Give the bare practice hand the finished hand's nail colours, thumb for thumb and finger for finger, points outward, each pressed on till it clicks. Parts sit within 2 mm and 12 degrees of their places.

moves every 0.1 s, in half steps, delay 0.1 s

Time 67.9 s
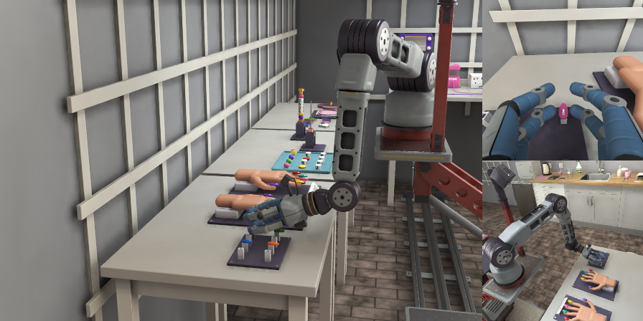C515 R505635609409534525527500596020t518482646i518518646m482518646r482482646e575522613

hold
hold
R500502500
Rt500501500i500499500m500499500r500501500
R502502501t500504500i500496500m500495500r500504500
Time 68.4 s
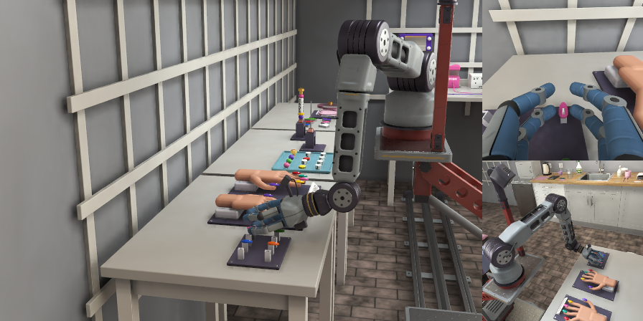C515 R505636609409534525527500596020t518482646i518518646m482518646r482482646e575523613

hold
Rt500504500i500496500m500495500r500504500
Rt500504500i500496500m500495500r500504500
Rt500504500i500496500m500499500r500500501
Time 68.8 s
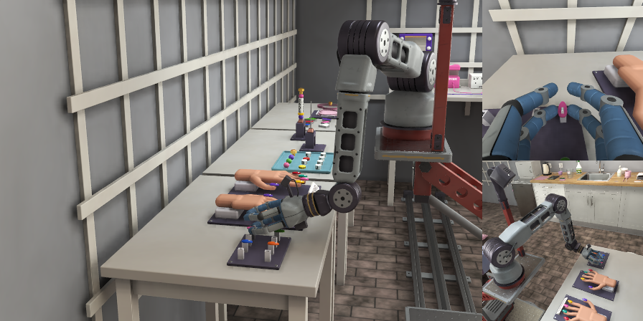C515 R506636609409534525527500596011t518487646i518514646m482514647r482485647e575523613

Rt500504500i500495500r500499500
Rt500504500i500495500m500500499r500500499
Rt500504500i500495500
Rt500504500i500495500
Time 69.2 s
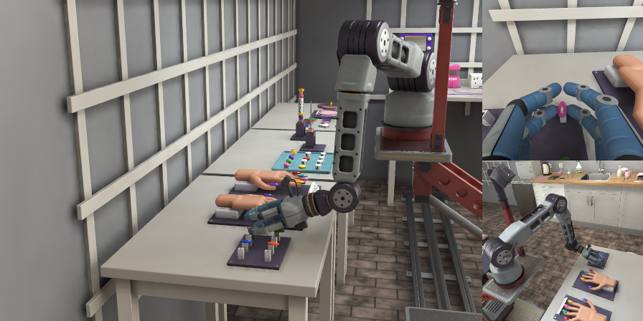C515 R506636609409534525527500596001t518492646i518509647m482513647r482484647e575523613

Rt500501499i500498499m500497499r500504499
Rt500503498i500495497m500493498r500507498
Rt500502498i500496497m500494498r500505498
Rt500502499i500497498
hold
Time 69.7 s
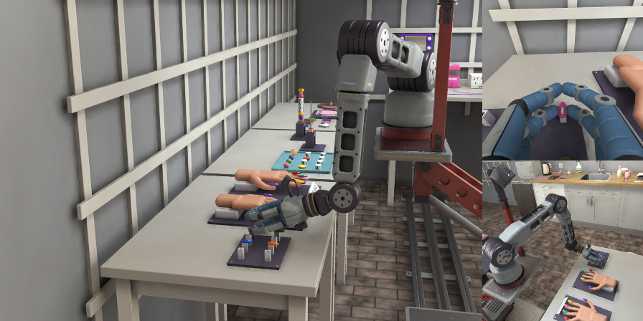C515 R506636609409534525527500596000t518493646i518506646m482512646r482486646e575523613

Ri500497499
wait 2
R500496500
R500492500
R500486500
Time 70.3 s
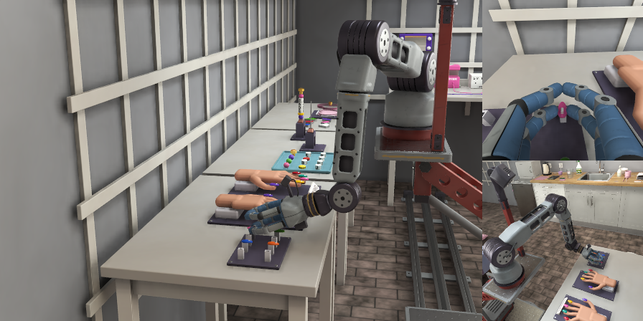C515 R506636609409534525527500596000t518493646i518507646m482512646r482486646e575522613

R500484500
R499486502496498495500
R497492501492498490500
R498496503488496485500
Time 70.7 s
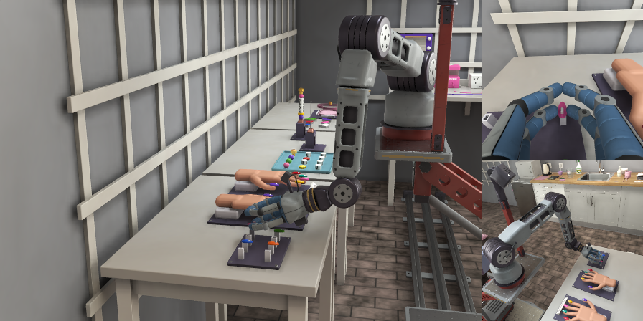C515 R506633609410536524526501597000t518493646i518507646m482512646r482486646e575519614

R498496503485494480500
R497494505481494475500
R495494504477496473500
R495494504478496471500
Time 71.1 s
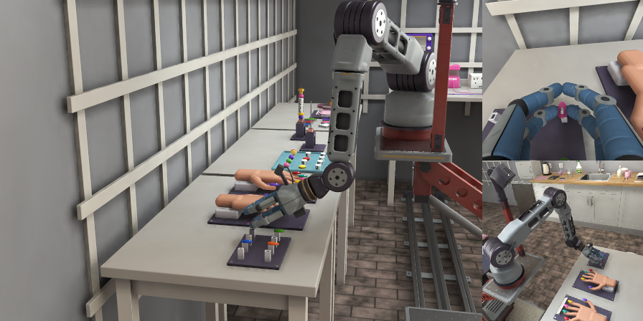C515 R505632610415550517523508597000t518493646i518507646m482512646r482486646e573510620

R495496504478496471500
R495496504478496471500
R497496505478496471500
R497498505480498469500
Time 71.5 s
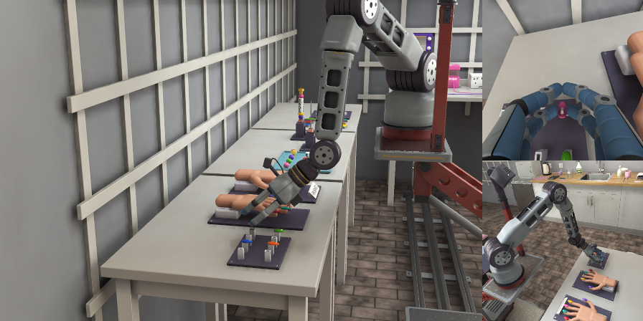C515 R504632610426568505523519595000t518493646i518507646m482512646r482486646e569500629

R495498504480498469500
R495498504480498469500
R495500504482498469500
R496500502484498467500
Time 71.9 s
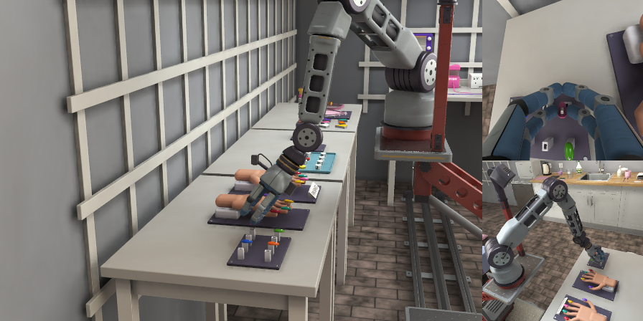C515 R504632610443582492527527592000t518493646i518507646m482512646r482486646e565493639

R496502502484498467500
R496502502486496467500
R494502501487496465500
R494500498489494466500
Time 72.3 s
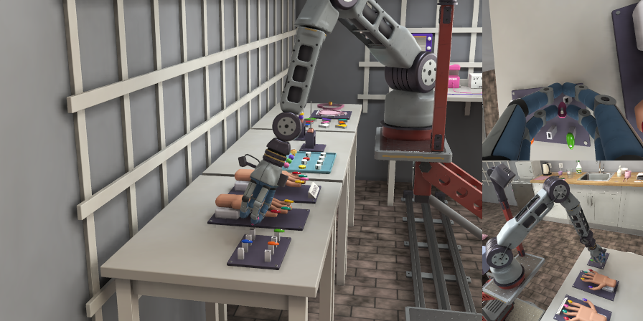C515 R504633611463591482532531590000t518493646i518507646m482512646r482486646e560490647

R496502499492494466500
R496504499497492464500
R496504499499490466500
R497504498502488465500
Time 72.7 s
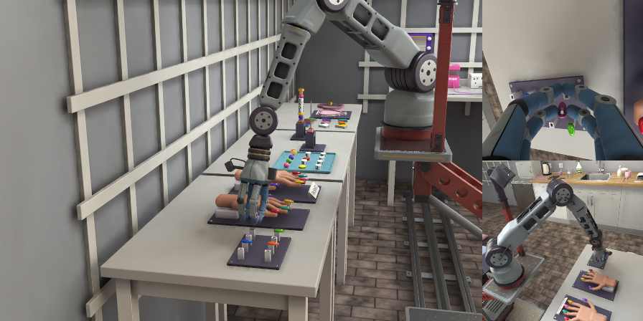C515 R504633610484596475535529589000t518493646i518507646m482512646r482486646e554493652

R498504496505486467500
R498506496510486468500
R498504496513486470500
R498504496514486476500
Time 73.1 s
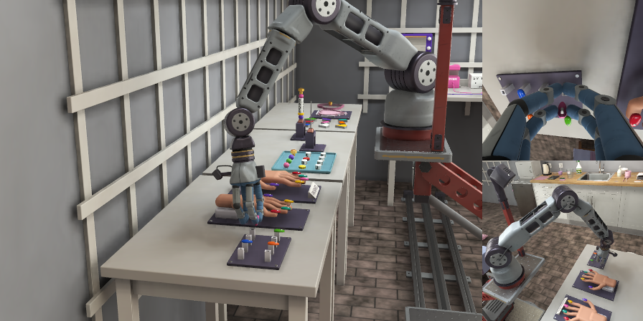C515 R504634610513597479532516593000t518493646i518507646m482512646r482486646e548501653

R501502496514488483500
R501500496511492488500
R499500497508494491500
hold
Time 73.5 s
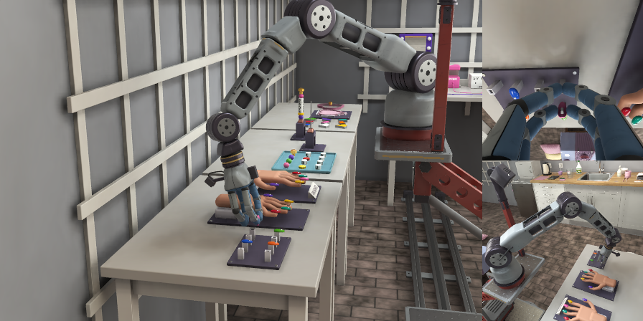C515 R504635609528595490526503597000t518493646i518507646m482512646r482486646e546509650

hold
hold
hold
R499506502
R496514502
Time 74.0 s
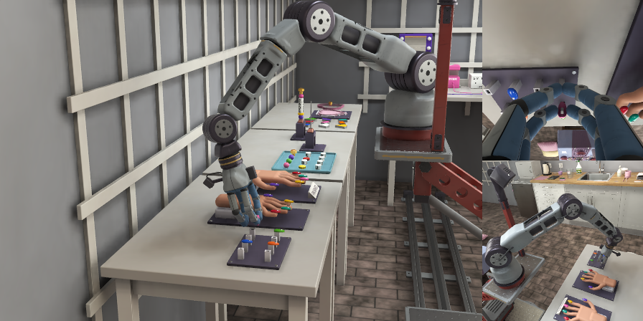C515 R504635609530595492524501597000t518493646i518507646m482512646r482486646e545511650

R494520501
R494520501
R496520499
R496518499
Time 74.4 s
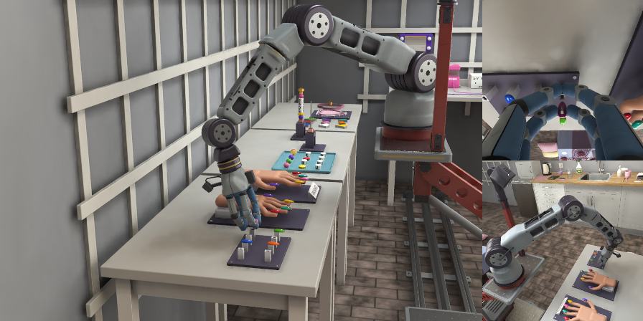C515 R503638610530595492524501597000t518493646i518507646m482512646r482486646e544514649

R497514501
R500508500
R500504500
hold
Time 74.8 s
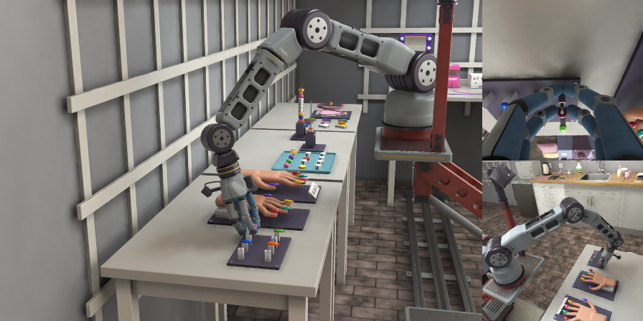C515 R503641610530595492524501597000t518493646i518507646m482512646r482486646e543516649

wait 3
R500502500
R499504502
hold
hold
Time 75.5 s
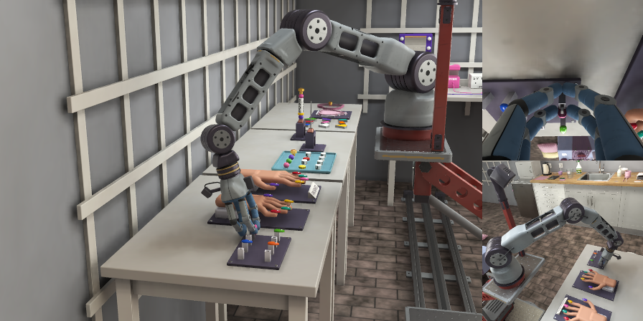C515 R502641610530595492524501597000t518493646i518507646m482512646r482486646e543517649

hold
Rt500501500i500498499m500496499r500504499
Rt500496500i500504500m500500499r500501500
Rt500491500i500509500m500504500r500497500
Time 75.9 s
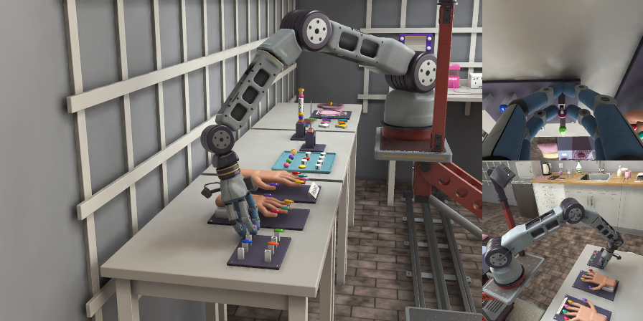C515 R502642610530595492524501597000t518493646i518507646m482512646r482486646e543517649

Rt500490501i500511501m500505501
Rm500505501r500497501
Rr500498501
Rm500501500
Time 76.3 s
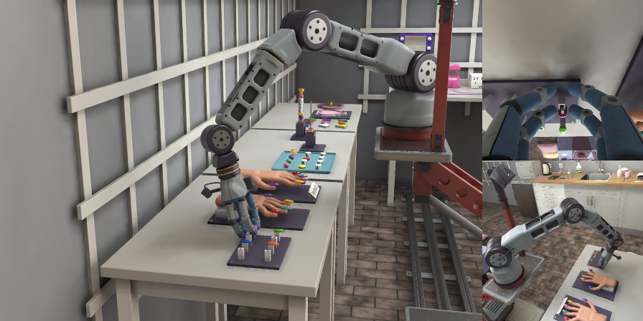C515 R502642610530595492524501597017t518483647i518516646m482517647r482483646e543517649

hold
hold
R500494500
R500486500
R500478500
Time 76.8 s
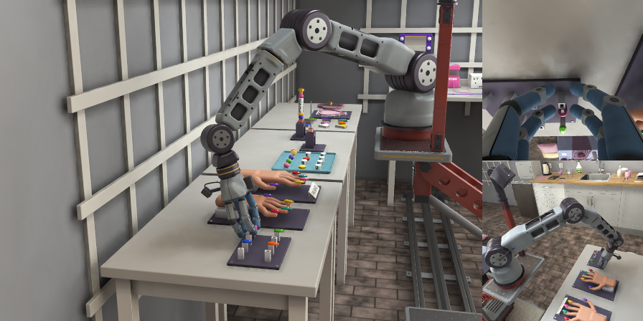C515 R502641610530595492524501597020t518483647i518518647m482518647r482482647e543516649

R500474500
R500478500495502504500
R502488501491506510500
R502492504489510517500
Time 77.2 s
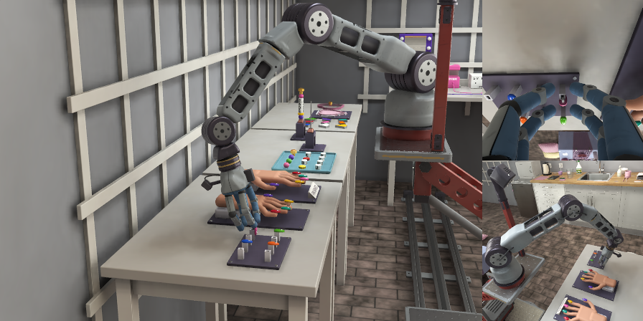C515 R502636610529595490525502597020t518483647i518518647m482518647r482482647e544512650

R503492502487512520500
R503492502486512524500
R505492503488514528500
R507490504490514532500
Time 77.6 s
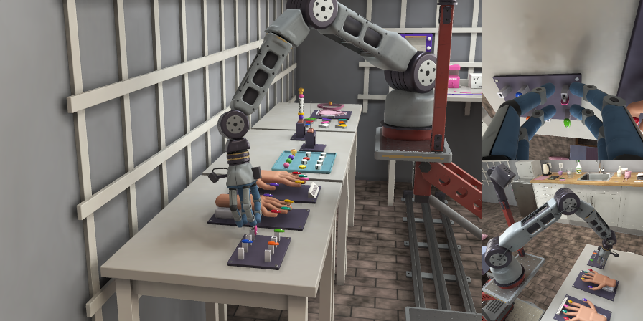C515 R502635610511597479532517593020t518483647i518518647m482518647r482482647e547503653

R508492503494512534500
R506492502498510535500
R504494501501510534500
R506494502505508535500
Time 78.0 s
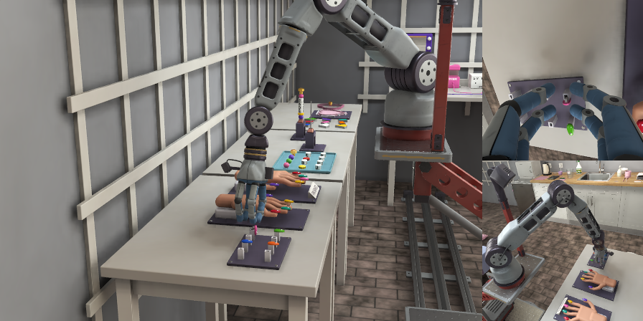C515 R503633611485596475534528590020t518483647i518518647m482518647r482482647e554493653

R507496500508506534500
R507496497510504536500
R506498499513504535500
R507498500514504533500
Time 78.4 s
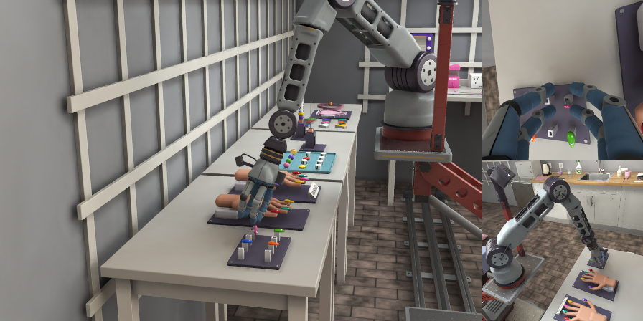C515 R503632611464591481531531590020t518483647i518518647m482518647r482482647e560490648

R507498497515502532500
R507500497516502533500
R508500496519502532500
R508502496520502531500
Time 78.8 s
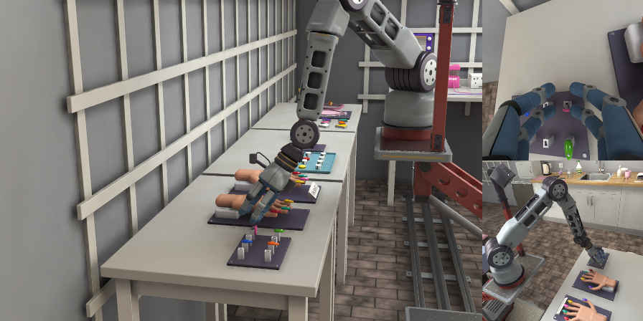C515 R504631611443582491526528592020t518483647i518518647m482518647r482482647e565492639

R506502494520502531500
R505502496520502531500
R506502494520502531500
R506504494520502531500
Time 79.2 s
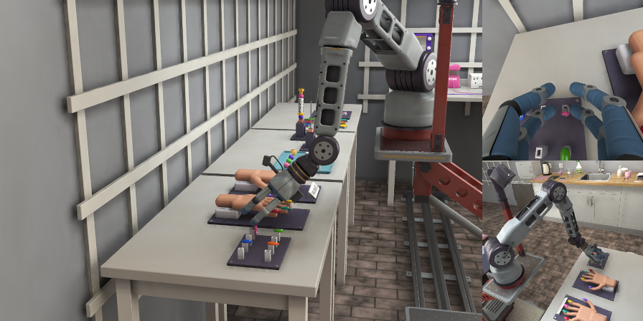C515 R505631610425566505521518596020t518483647i518518647m482518647r482482647e570498629

R506506494520502531500
R506506494522504529500
R506506494522504529500
R505506496518504527500
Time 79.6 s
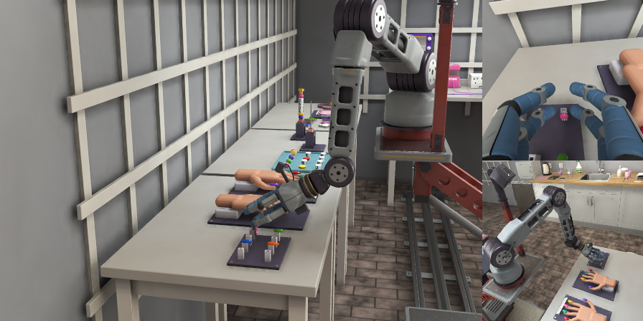C515 R506631609413547515521507598020t518483647i518518647m482518647r482482647e573509620

R505508496514504522500
R504506498512504515500
R503504499508504510500
R500502500
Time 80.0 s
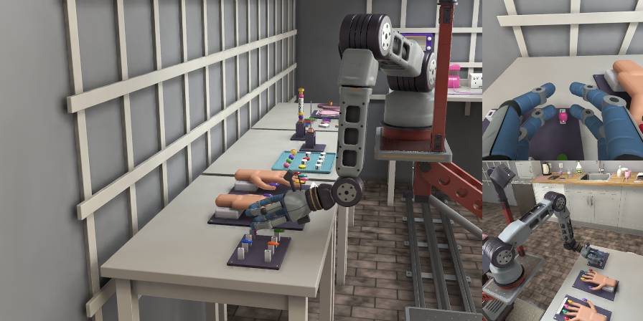C515 R507632609408533522523500597020t518483647i518518647m482518647r482482647e576519614

R501502498501500503500
R500500500
hold
hold
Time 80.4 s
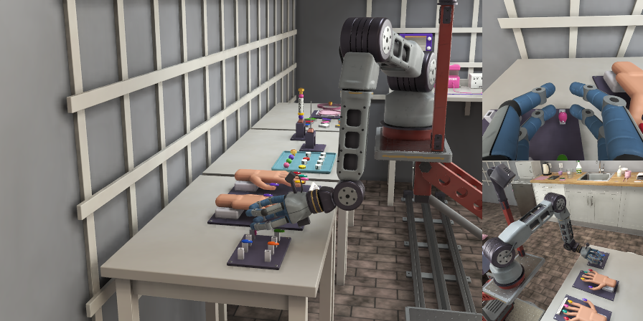C515 R507632609408531522524500597020t518483647i518518647m482518647r482482647e576521613

R500504500
R500508500
R498512499
R500516500
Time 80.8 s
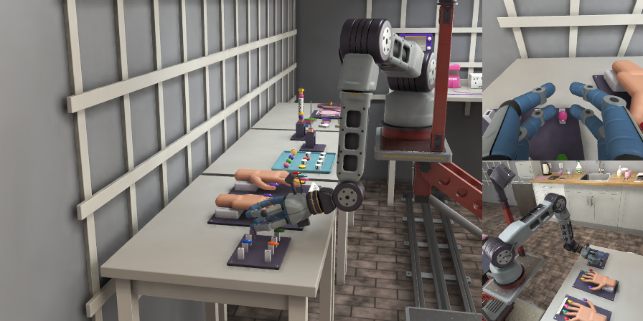C515 R507634609408531522524500597020t518483647i518518647m482518647r482482647e576522613

R500516500
R500510500
R498506499
R500504500
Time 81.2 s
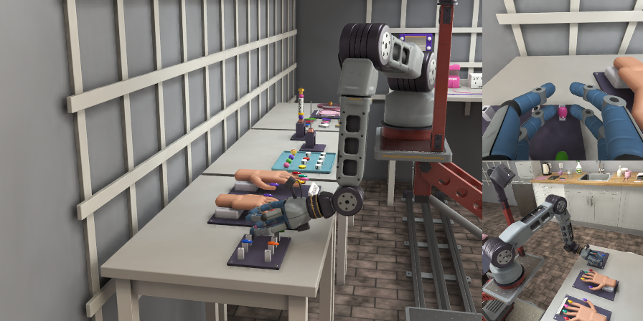C515 R507636609408531522524500597020t518483647i518518647m482518647r482482647e576524612

hold
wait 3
R501500498t500503500i500498500m500498500r500503500
Rt500506500i500495500m500494500r500506500
Ri500495500
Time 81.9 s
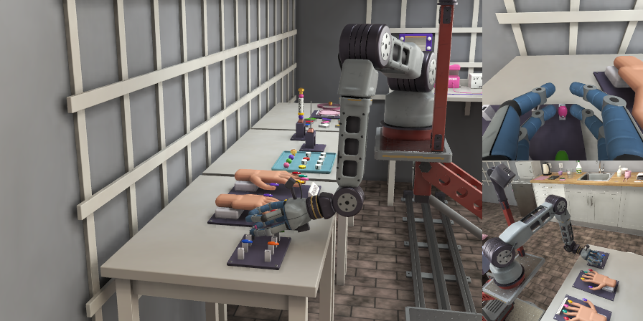C515 R507637609408531522524500597019t518483647i518518647m482518647r482482647e576525612

Rt500506500i500495500m500494500r500506500
Rt500506500i500495500m500499500r500501500
Rt500506500i500495500m500499499r500501499
Rt500505500i500495500
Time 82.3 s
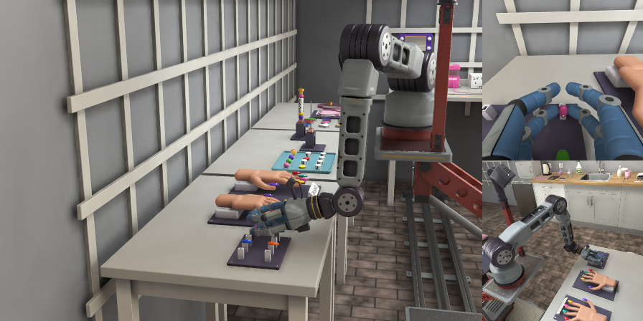C515 R507637609408531522524500597005t518491647i518512647m482514648r482486648e576525612

Ri500495500
Rt500502499i500498499m500496499r500504499
Rt500505497i500493497m500492497r500509497
Rt500504498i500495497m500493498r500507498
hold
Rr500506498
hold
R500496500
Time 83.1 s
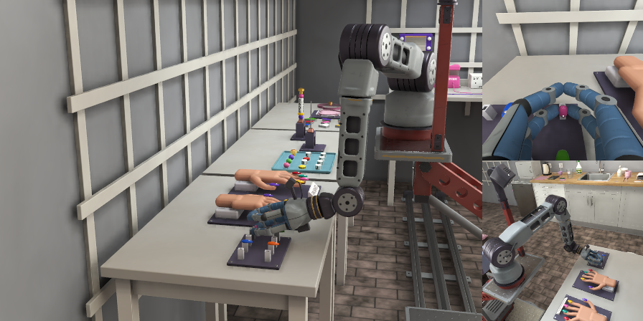C515 R507637609408531522524500597000t518495647i518508646m482513647r482487647e576525612

R503492499
R503486499t500503498i500496498
R501482498
R499486502496498495500
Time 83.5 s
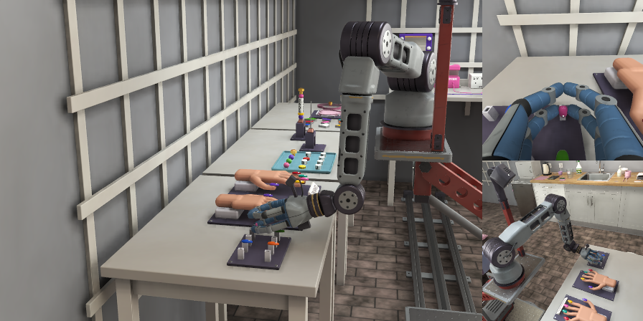C515 R507635609408531522523500597000t518495647i518508646m482513647r482487647e576523612

R498492503492498490500t500502499
R497494505488496482500
R496494502486496478500
R492494504482496473500
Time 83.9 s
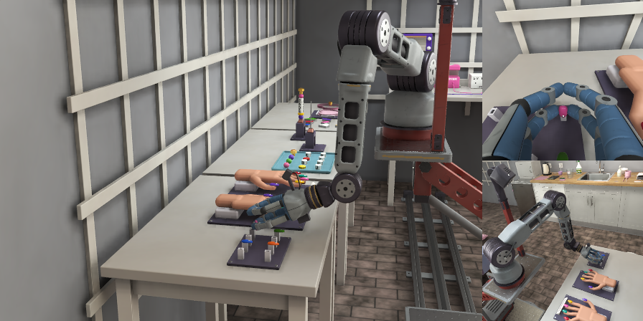C515 R507633609410540518521504598000t518495646i518508646m482513647r482487647e575517615

R492496504480496472500i500497499
R491496506478496471500
R492496504480496469500
R492496504478498468500
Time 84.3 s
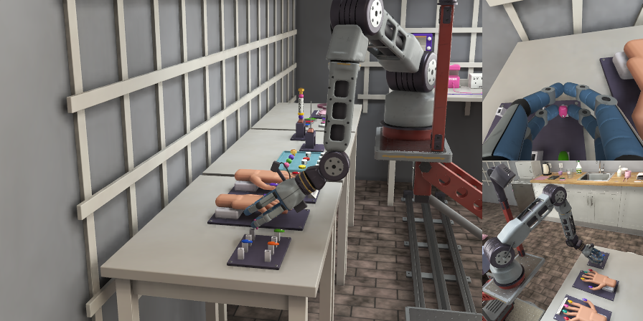C515 R506633610418557510520513597000t518495646i518508646m482513647r482487647e572506623

R492498504478498468500
R492500504480498469500
R492500504481498468500
R492500504481498468500
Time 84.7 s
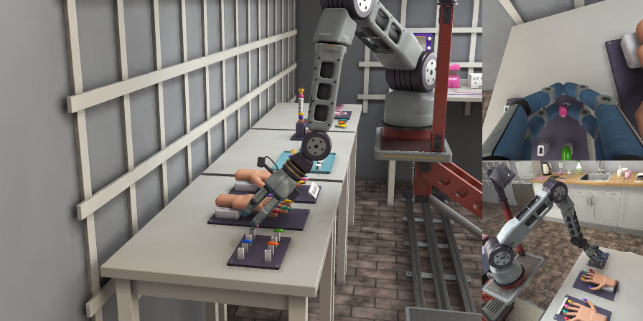C515 R505633610435576497523524594000t518495646i518508646m482513647r482487647e567497633

R492500504484498467500
R492502504484498467500
R492502502484498467500
R491504503487498465500
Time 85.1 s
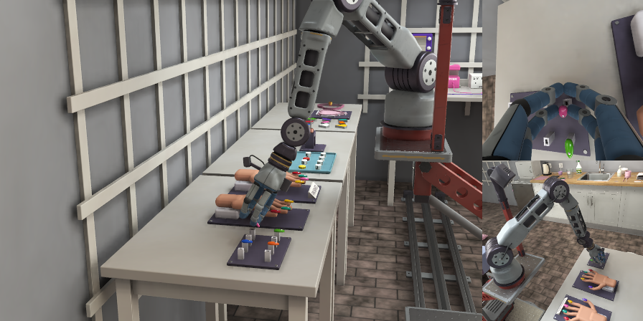C515 R503633611454588486529530591000t518495646i518508646m482513647r482487647e562492642

R492504502487496465500
R491504499490494464500
R491504499493492464500
R492506502497490464500
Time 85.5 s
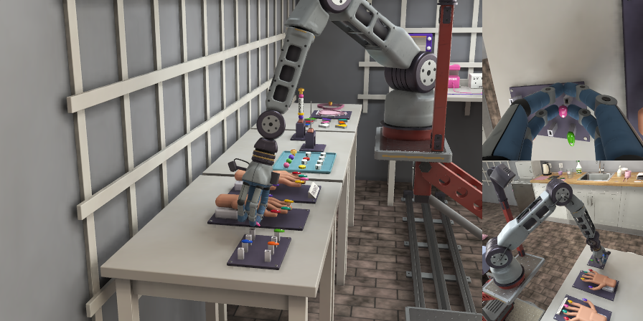C515 R502635611478595477533529590000t518495646i518508646m482513647r482487647e556492650

R491506499499490466500
R492508497502488465500
R492510497506486466500
R495510497510486468500
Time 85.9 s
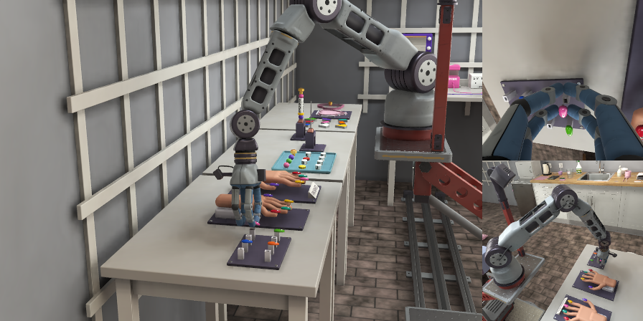C515 R501636610504597477532521592000t518495646i518508646m482513647r482487647e550499653

R495510497513486470500
R495508497514486476500
R495508497512488482500
R498506496511490488500
